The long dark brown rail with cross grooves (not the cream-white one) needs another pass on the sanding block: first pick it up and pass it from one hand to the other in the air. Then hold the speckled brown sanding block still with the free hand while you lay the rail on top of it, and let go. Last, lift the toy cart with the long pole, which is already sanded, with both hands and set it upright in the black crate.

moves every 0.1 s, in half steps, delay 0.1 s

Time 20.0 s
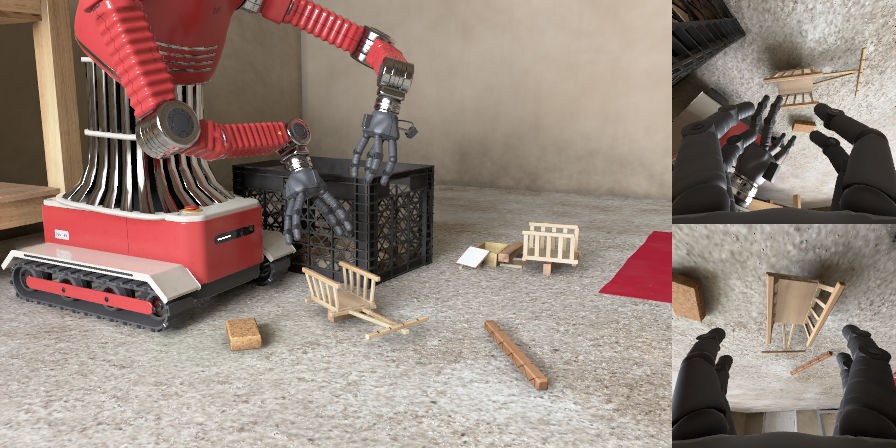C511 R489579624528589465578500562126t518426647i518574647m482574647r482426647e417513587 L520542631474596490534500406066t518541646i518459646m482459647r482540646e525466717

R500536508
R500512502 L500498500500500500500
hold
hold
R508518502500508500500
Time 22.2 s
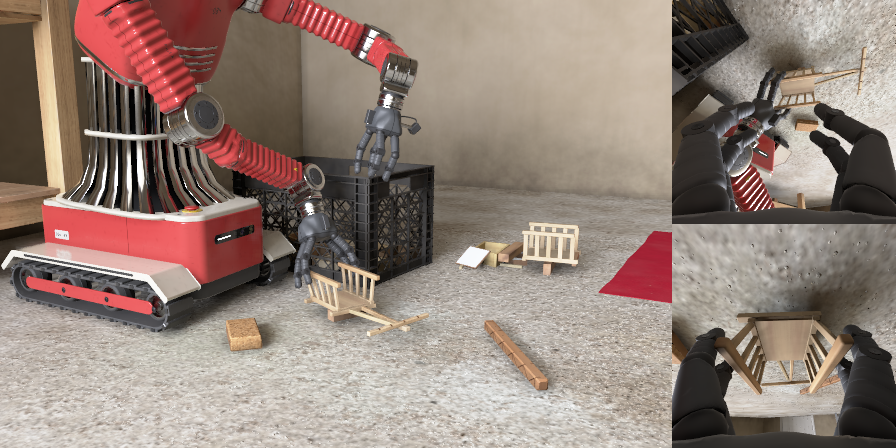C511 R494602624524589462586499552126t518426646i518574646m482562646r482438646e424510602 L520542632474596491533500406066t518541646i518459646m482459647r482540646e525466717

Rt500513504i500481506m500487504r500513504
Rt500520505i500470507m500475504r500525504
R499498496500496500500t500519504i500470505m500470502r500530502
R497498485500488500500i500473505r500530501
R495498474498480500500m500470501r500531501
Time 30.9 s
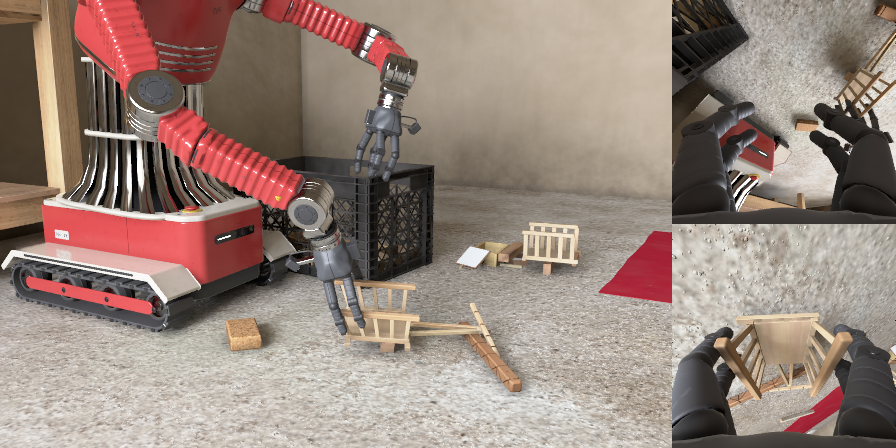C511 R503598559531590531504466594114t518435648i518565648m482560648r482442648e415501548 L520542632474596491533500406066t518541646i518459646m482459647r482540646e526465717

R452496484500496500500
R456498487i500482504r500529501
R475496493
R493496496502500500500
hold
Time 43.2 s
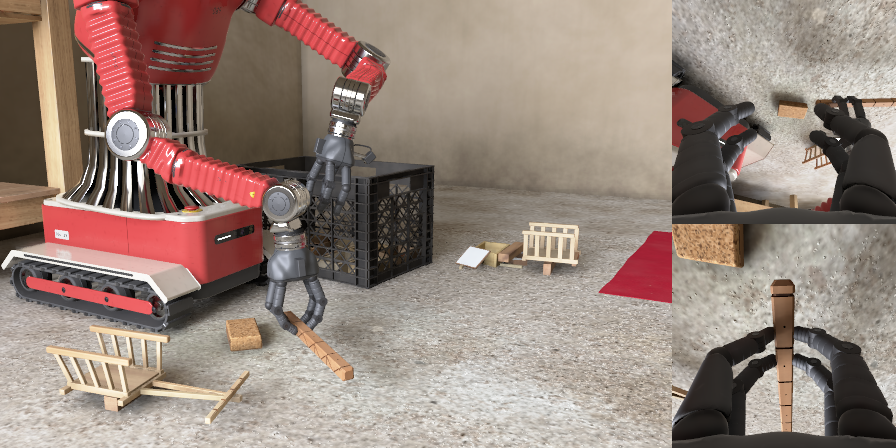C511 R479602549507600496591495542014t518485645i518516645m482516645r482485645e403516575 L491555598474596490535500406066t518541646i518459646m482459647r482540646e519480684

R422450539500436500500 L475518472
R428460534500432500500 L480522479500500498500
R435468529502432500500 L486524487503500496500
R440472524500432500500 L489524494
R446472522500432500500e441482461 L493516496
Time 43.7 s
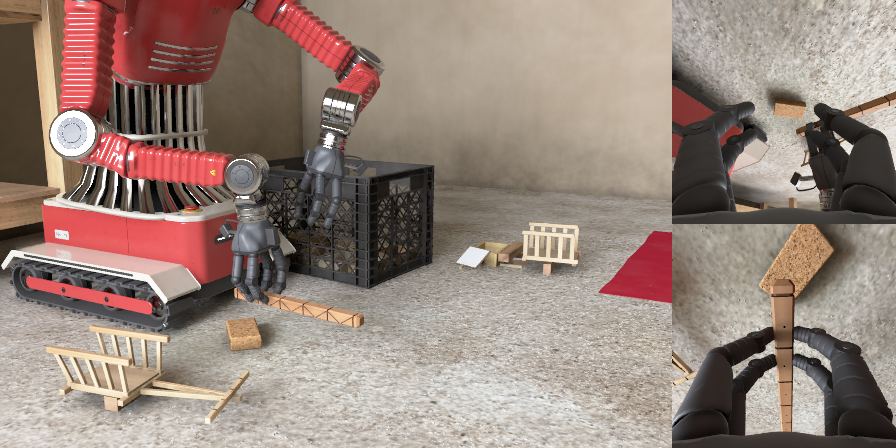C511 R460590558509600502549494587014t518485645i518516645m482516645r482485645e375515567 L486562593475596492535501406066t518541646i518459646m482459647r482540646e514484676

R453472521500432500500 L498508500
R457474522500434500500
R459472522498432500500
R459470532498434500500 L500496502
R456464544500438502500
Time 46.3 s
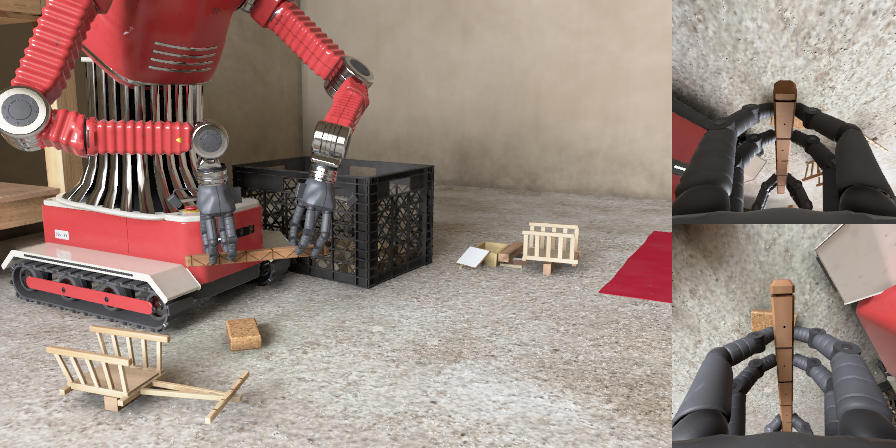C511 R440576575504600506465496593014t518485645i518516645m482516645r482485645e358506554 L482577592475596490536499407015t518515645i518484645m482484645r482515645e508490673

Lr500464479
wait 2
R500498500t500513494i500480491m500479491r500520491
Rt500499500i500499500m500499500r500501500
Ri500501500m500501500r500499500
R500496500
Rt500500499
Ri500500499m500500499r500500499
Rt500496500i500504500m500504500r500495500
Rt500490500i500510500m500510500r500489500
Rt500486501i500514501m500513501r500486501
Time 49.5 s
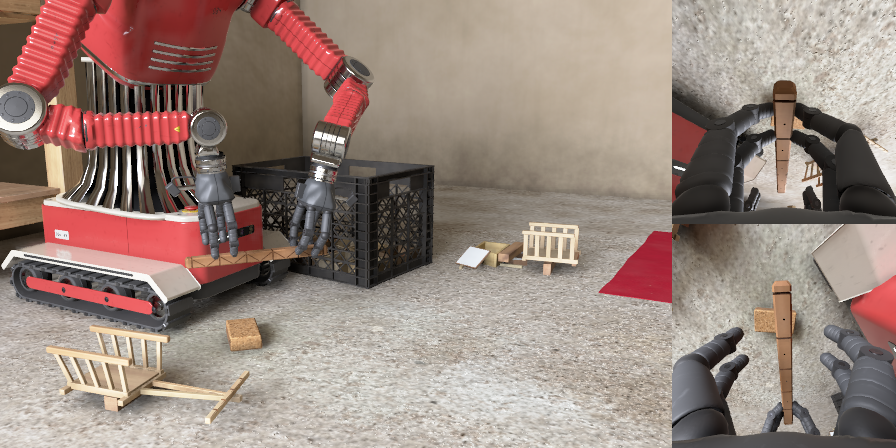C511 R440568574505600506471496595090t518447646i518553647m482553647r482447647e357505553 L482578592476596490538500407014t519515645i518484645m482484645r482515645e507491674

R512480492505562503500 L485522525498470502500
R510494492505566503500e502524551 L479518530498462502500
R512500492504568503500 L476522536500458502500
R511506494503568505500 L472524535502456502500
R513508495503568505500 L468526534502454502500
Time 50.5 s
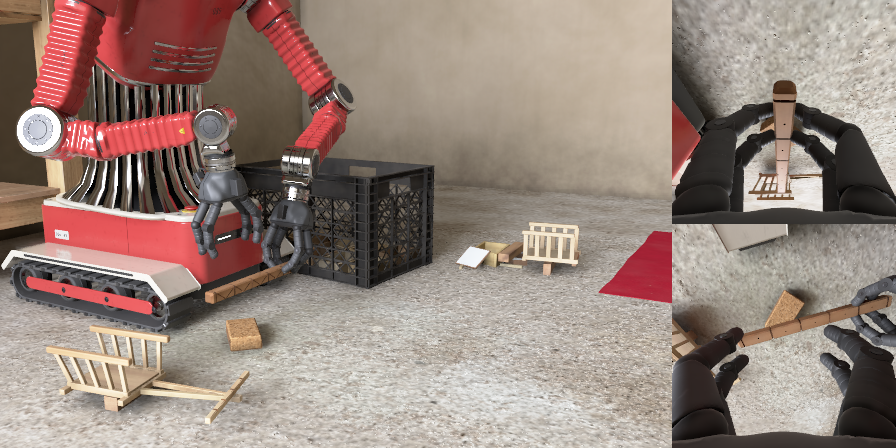C511 R446571571506599508578490562090t518447646i518553647m482553647r482447647e362516581 L468593606485596476590503456014t519515645i518484645m482484645r482515645e493506695

R513572497501562504500 L458538514502464502500
R515576495502550502500 L465538511502472502500
R515570495500534502500 L476534507502482500500e470516498
R513550497500518500500 L485524505500490500500
R507522497 L494510501
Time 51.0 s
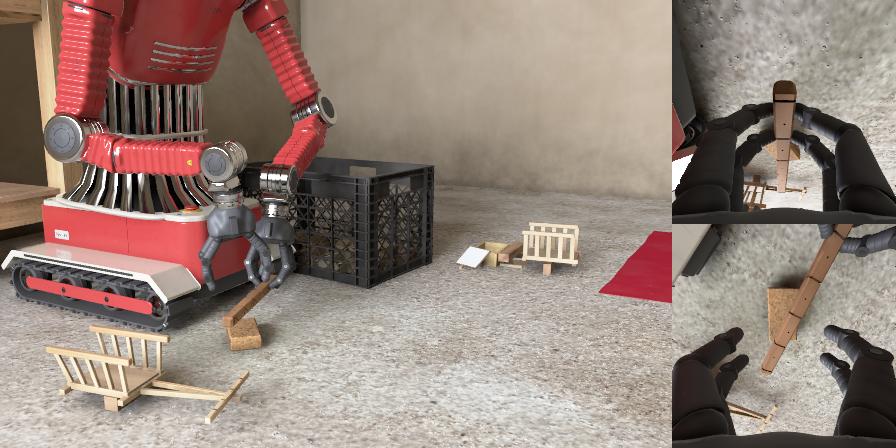C511 R449588570506600508597492524090t518447646i518553647m482553647r482447647e368518590 L460602609490596475598505479014t519515645i518484645m482484645r482515645e484511697

hold
R500496500
R500498502500500500500
R500508500
R500528500 L498498502
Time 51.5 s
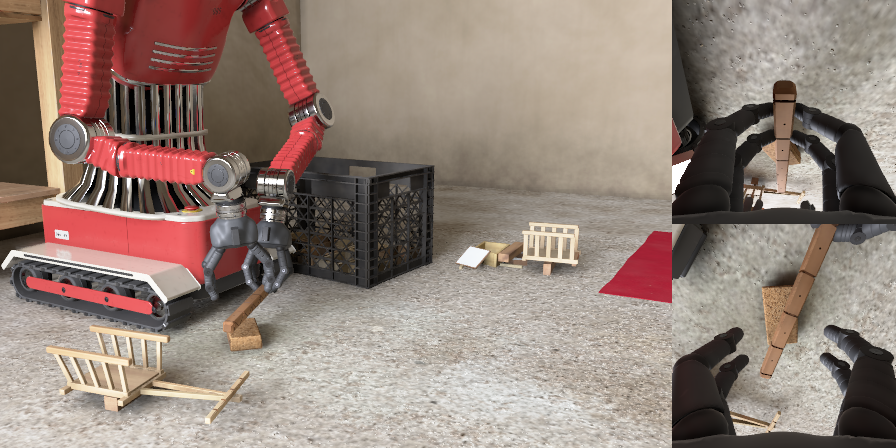C511 R450592570506600508597492521090t518447646i518553647m482553647r482447647e370518590 L459604609490596475598505481014t519515645i518484645m482484645r482515645e483512696

R500548500
R500562502
R502564502 L498496502
R502562502
R502554502
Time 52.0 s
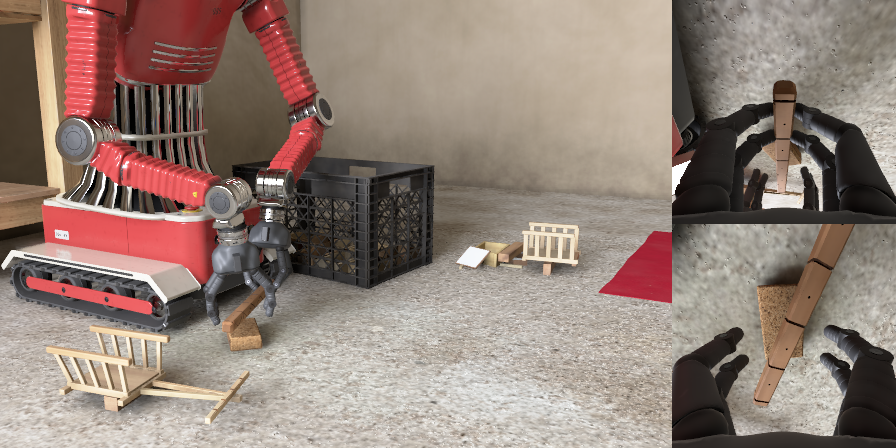C511 R450606570506600508597492521090t518447646i518553647m482553647r482447647e373519590 L458604610490596475598505481014t519515645i518484645m482484645r482515645e483512697

R501544504
R504530503
R502518502
R500512502
hold
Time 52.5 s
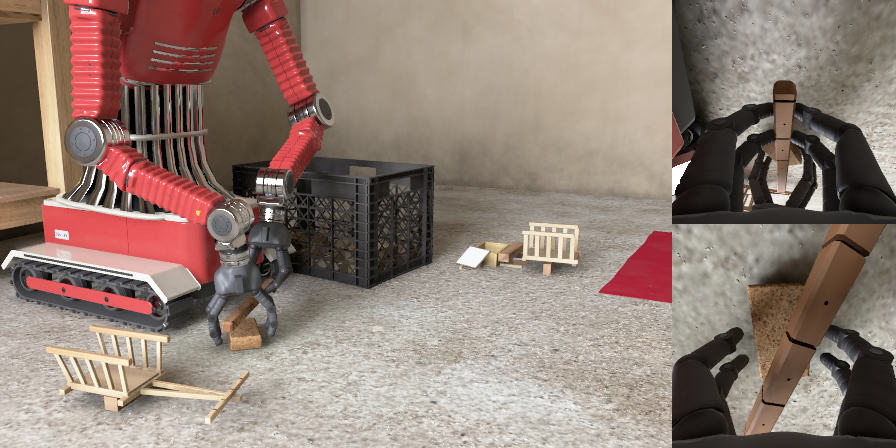C511 R451616571506600508597492521090t518447646i518553647m482553647r482447647e378519589 L458604610490596475598505481014t519515645i518484645m482484645r482515645e483512697

hold
hold
Rt500507500i500497500m500497500r500503500
Rt500511500i500493500m500494500r500506500
Rt500513500i500490500m500491500r500510500
Rt500508500i500489500m500489500r500511500
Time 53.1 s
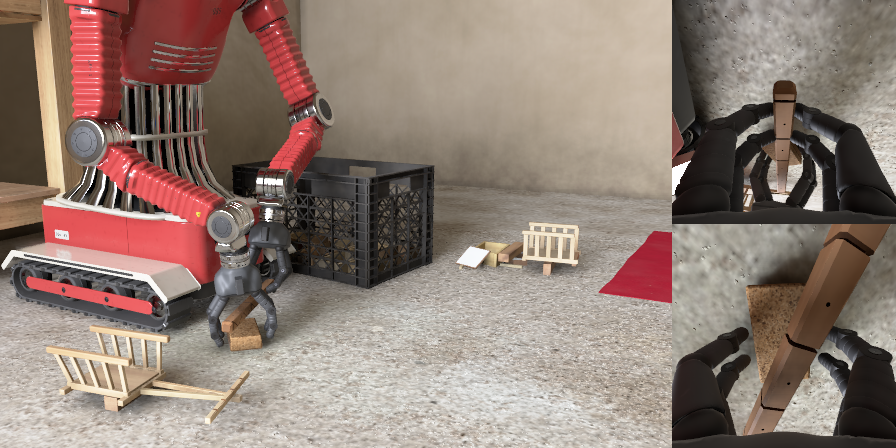C511 R451616571506600508597492521074t518457647i518547647m482548647r482452647e378519589 L458604610490596475598505481014t519515645i518484645m482484645r482515645e483512697

Ri500489500m500489500r500512500
Rt500502500i500489500m500488500r500512500
Rt500504500i500495500m500495500r500505500
Rt500504500i500499500m500500499r500500499
Rt500505500i500492499m500491499r500509499
Rt500517497i500474494m500473494r500527494
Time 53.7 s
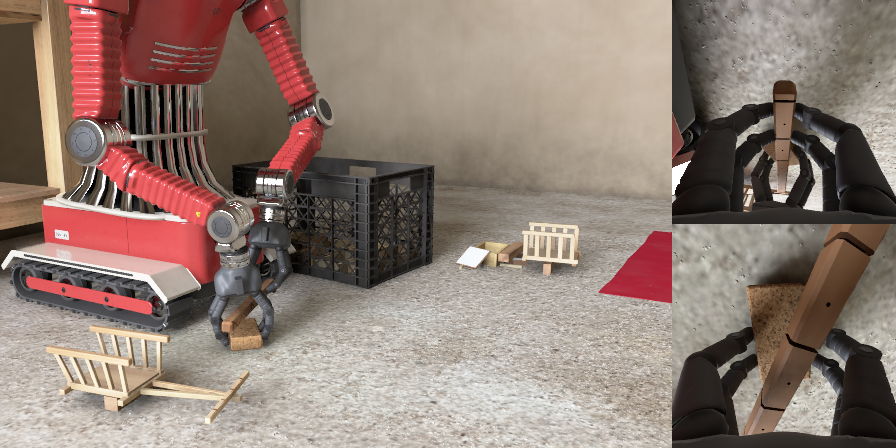C511 R451616571506600508597492521060t518462647i518538647m482538647r482462647e378519589 L458604610490596475598505481014t519515645i518484645m482484645r482515645e483512697

Rt500527492i500459485m500458486r500541486
Rt500531490i500456482m500456482r500544482
Ri500457483m500457483r500544483 L498498489500498498500
Rt500529491 L494502470503498496500
Ri500458484m500458484r500543484 L491504457
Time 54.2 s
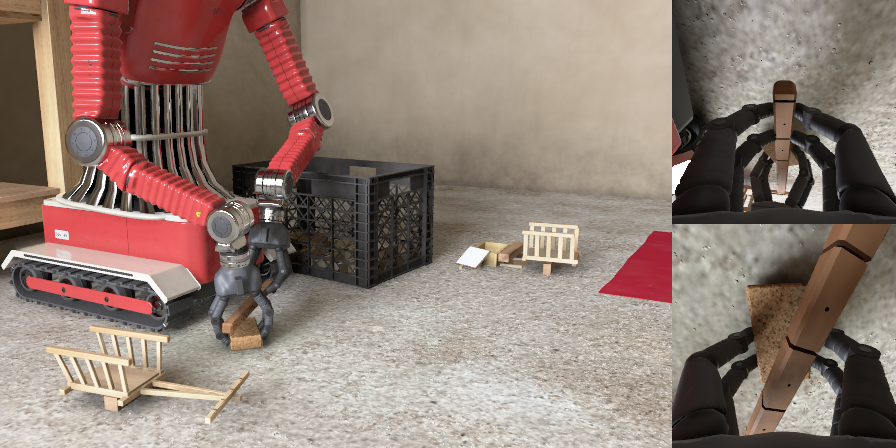C511 R451616571506600508597492521055t518464646i518535646m482536646r482464646e378519589 L458605607491597475598504482014t519515645i518484645m482484645r482515645e481512694

Rt500528491i500459484r500542484 L493506456
Ri500459485m500459485 L495510466498500502500
L497514477495500503500
L498516489
L499516496
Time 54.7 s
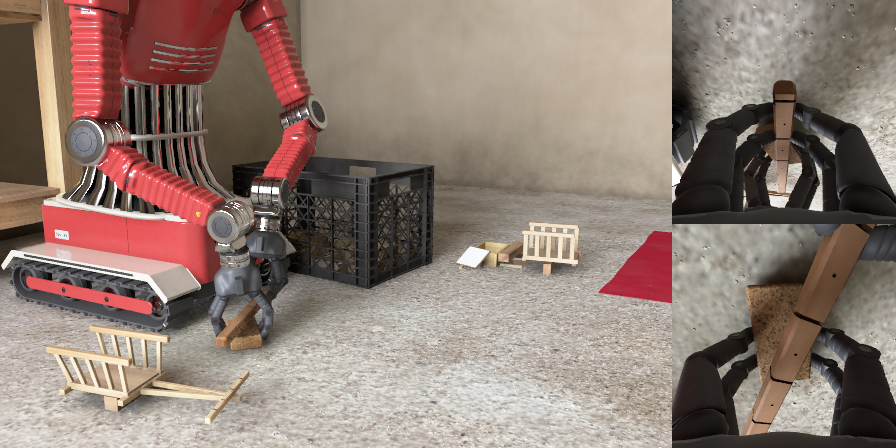C511 R451616571506600508597492521055t518464646i518535646m482536646r482464646e378519589 L456608600490596475598505482014t519515645i518484645m482484645r482515645e478513686

L498512498
hold
hold
hold
Lt500487494i500519492m500520491r500480491
Lt500499500i500501500m500501500r500499500
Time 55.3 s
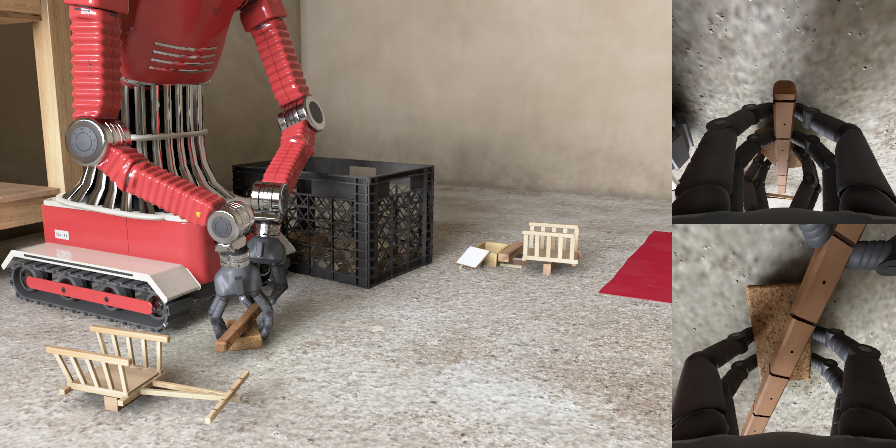C511 R451616571506600508597492521055t518464646i518535646m482536646r482464646e378519589 L456610599490596474598505481015t519515645i518484645m482484646r482515645e477513685

Lt500501500i500499500m500499500r500501500
hold
Lt500501500
Li500500499m500500499r500501500
Lt500505500i500496500m500496500r500505500
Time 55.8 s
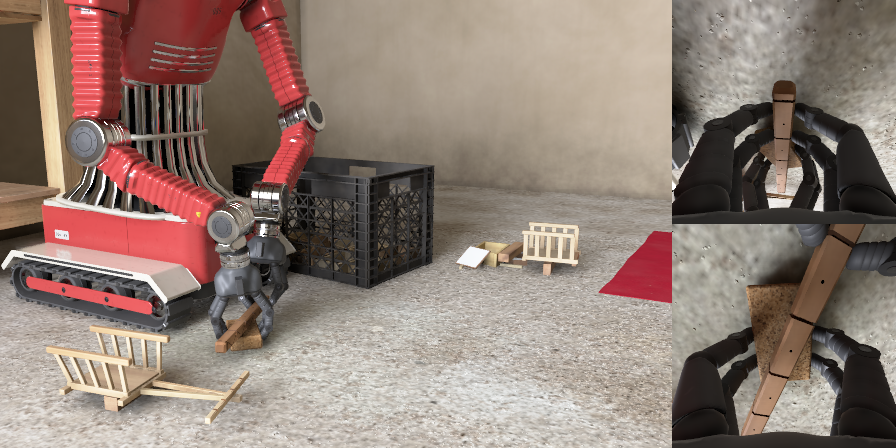C511 R451616571506600508597492521055t518464646i518535646m482536646r482464646e378519589 L456610599490596474598505481019t519517646i518482645m482482646r482517646e477513685

Lt500511500i500490500m500490500r500511500
Lt500514500i500487501m500487500r500513500
Lt500509501i500491501m500491500r500510501
hold
hold
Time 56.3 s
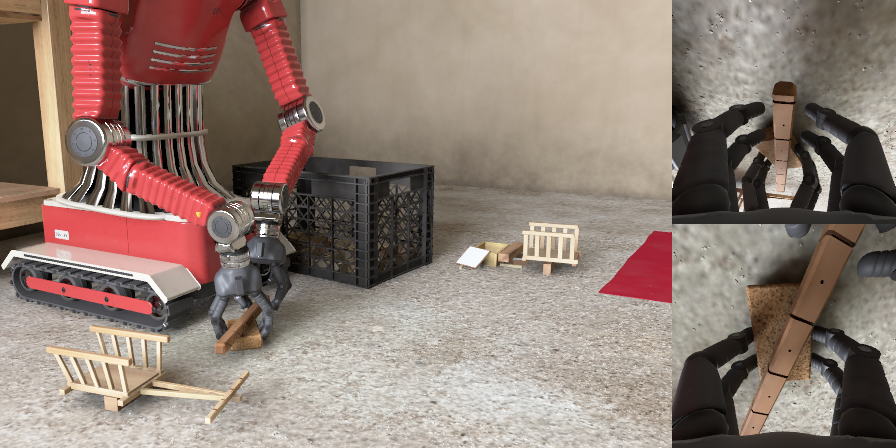C511 R451616571506600508597492521055t518464646i518535646m482536646r482464646e378519589 L456610599490596474598505481045t519531646i518470646m482470646r482530646e477513685

L502490502
L501480506
L504466509
L503450513e527490526
L507442514
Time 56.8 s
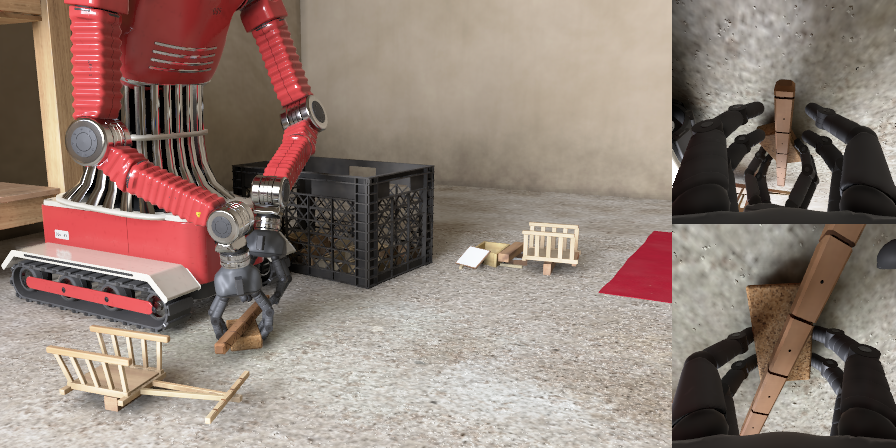C511 R451616571506600508597492521055t518464646i518535646m482536646r482464646e378519589 L457604601490596474598505482045t519531647i518470646m482469646r482531647e480512689

L505442513
L504458511
L501478506
hold
hold
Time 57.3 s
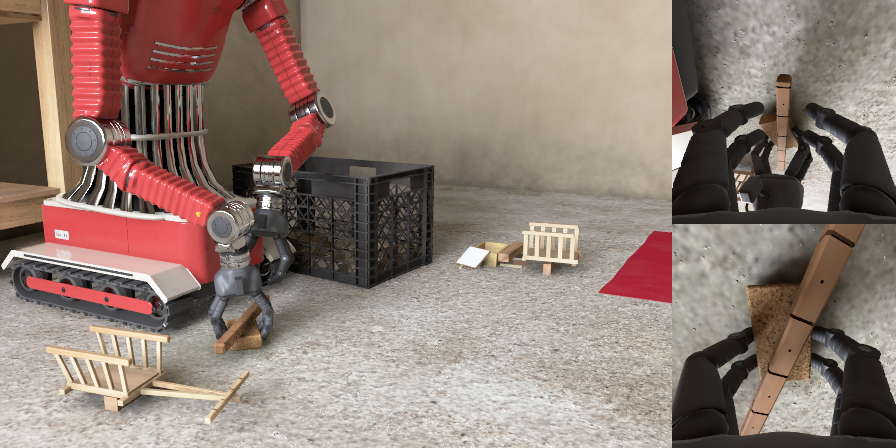C511 R451616571506600508597492521055t518464646i518535646m482536646r482464646e378519589 L458596603490596474598505481045t519531647i518470646m482469646r482531647e484511693

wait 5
Rt500515497i500478495m500478495r500523495 L500470500t500504500i500496500m500496500r500504500
Rt499500500i500499500m500499500r500501500 L502440500t500507500i500492500m500493500r500507500
Rt500499500i500501500m500501500r500499500 L508412510502498500500t500509500i500490500m500490500r500510500e532486521
R500496500 L514398521502494502500e539480530
Rt501500500 L525392538503490505500e542476543
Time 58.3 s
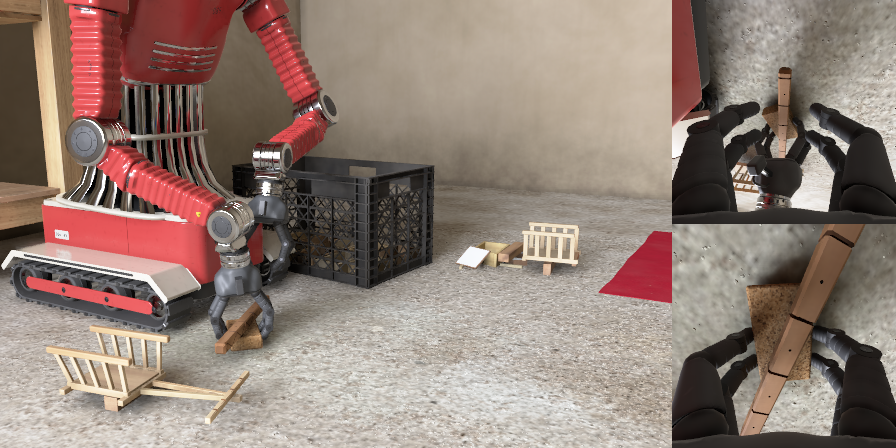C511 R451616571506600508597492521060t518461646i518537647m482538647r482462646e378519589 L459583605490596474598505483061t519539647i518462646m482462646r482538647e489508698

Rt500499500i500501500m500501500r500499500 L532398554505488505500e540472555
R500496500t500496500i500504500m500504500r500496500 L543408568507486506500t500501500e541468566
R500490500t500491500i500510500m500509500r500491500 L547416577507484506500e538464573
R498468498m500509500 L549424588507482506500e534458583
R497440495t500496500i500506500m500506500 L550432592507480506500e530450590
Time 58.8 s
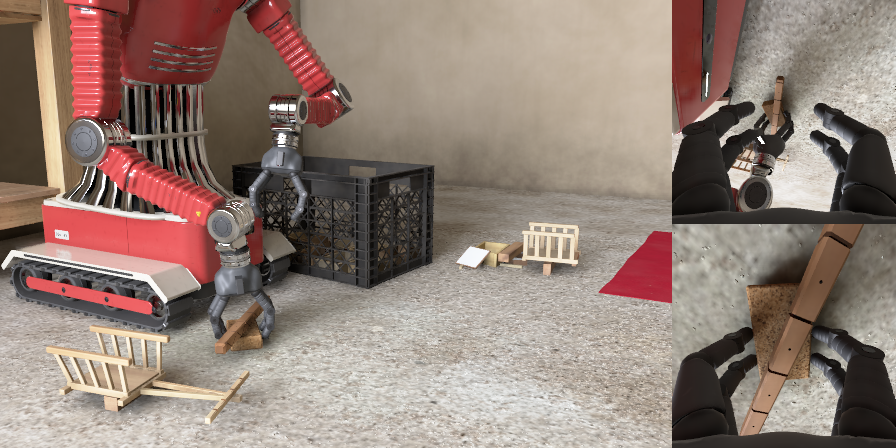C511 R451616571506600508597492521068t518457646i518541647m482542647r482458647e378519589 L467561618489597477599510494065t519541647i518460646m482459646r482541647e497502711

R495408497m500502500r500498500 L553440599507480506500e526444593
R497388504500498500500 L553444601509478504500e521436596
R509382524500492500500 L552448603509478504500e515428597
R527390548500488500500 L551452600507480504500e509420596
R537400569502484502500 L550458604507480504500e502412597
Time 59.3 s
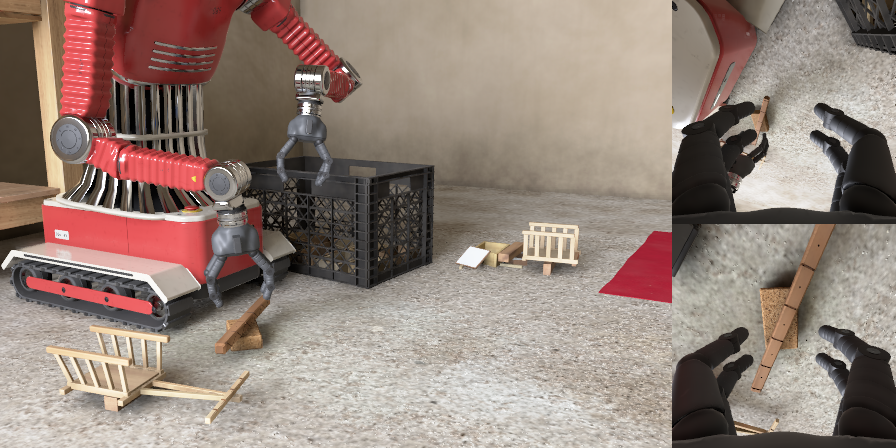C511 R451593572507599508597492524078t519453646i518547647m482547647r482453647e370518591 L480545644489598481598513513066t519541647i518460646m482459646r482541647e503486736

R545402579504482501500 L551458607508478502500e499398596
R548406584504482501500 L551460609510478502500
R550410586504480501500e553502531 L549462608510478502500
R554414587504480499500 L547464610508478502500
R552420586506480499500 L547468608506478501500
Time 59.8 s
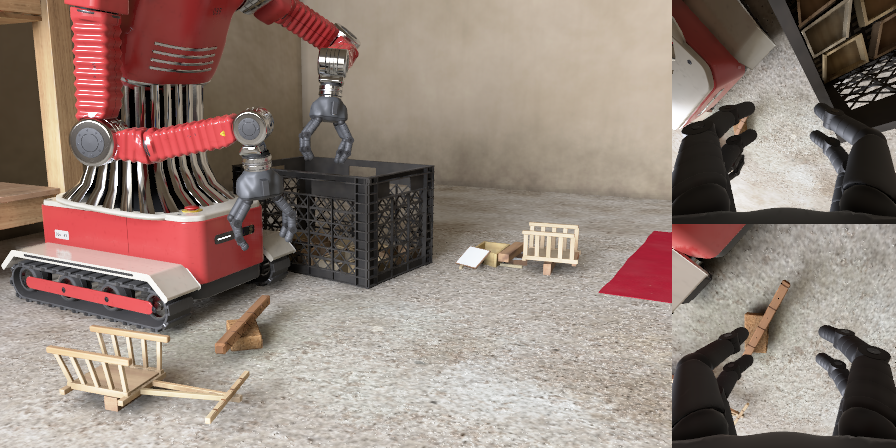C511 R463566594505599511591491540078t519453646i518547647m482547647r482453647e382519599 L495535674490599486593514534066t519541647i518460646m482459646r482541647e500452764

R552422586506480499500 L547470608508480502500
R555420589507478497500 L546472612508480500500
R557422589509478498500 L546474614509478498500
R557426589509478498500e580486519 L544476613507478497500
R560428594509478496500e589486474 L545478616507478497500e457402509
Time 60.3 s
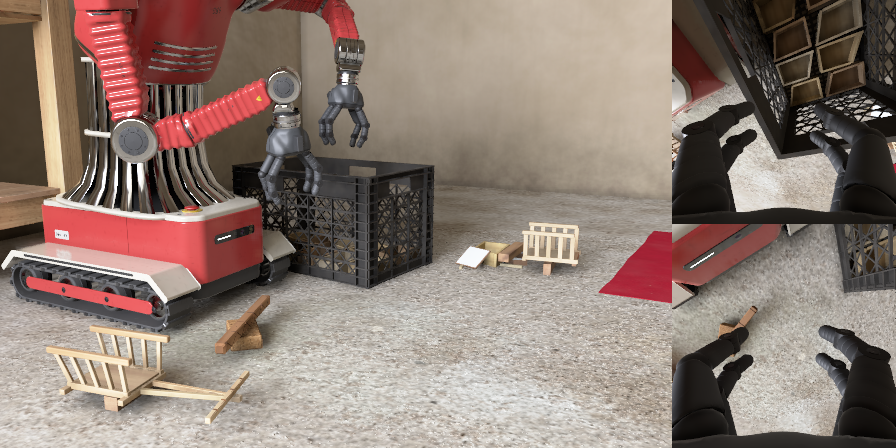C511 R476549615504599517583488554078t519453646i518547647m482547647r482453647e396518605 L505529700492599491586511550066t519541647i518460646m482459646r482541647e493425772

R558432596511478496500e596482449 L543482615507478497500
R558440596511478496500e600474451 L542486613507478497500
R559446600513478495500e600462463 L540490614507478497500
R562456605514480493500e601454468 L539498618507478495500
R559470608514480493500e597448475 L537508616507480495500
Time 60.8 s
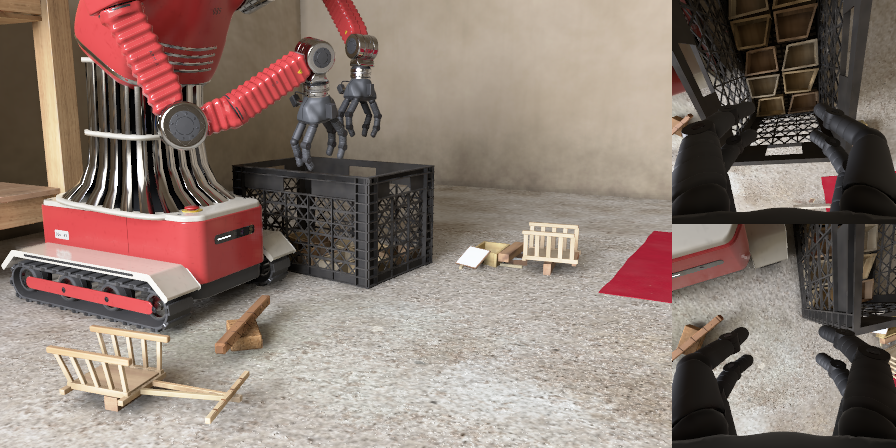C511 R491533640503597525570480568078t519453646i518547647m482547647r482453647e422511597 L517525730496600495574507567066t519541647i518460646m482459646r482541647e483404773

R550500602513484495500e579450484 L534526603507482495500
R542526592511488496500e563454491 L528540590507484495500
R527546565509494498500e536472493 L515552554
R514550542e512492500 L505554526502496498500
R505532517 L501532504
